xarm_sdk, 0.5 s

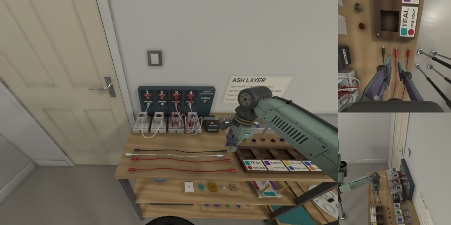R 584 -274 914, 1 -3 -100, -100 -5 -1, 17. Base. Camera 243 1 1344, 81 1 -59, 2 -100 0
arm.set_servo_cartesian([584.2, -274.2, 914.0, -179.7, -1.7, -86.9])
arm.set_gripper_position(119)
base.move(0.0, 0.0, 0.0)

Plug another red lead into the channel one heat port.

arm.set_servo_cartesian([578.4, -291.2, 873.4, -180.1, -1.9, -89.4])
arm.set_gripper_position(120)
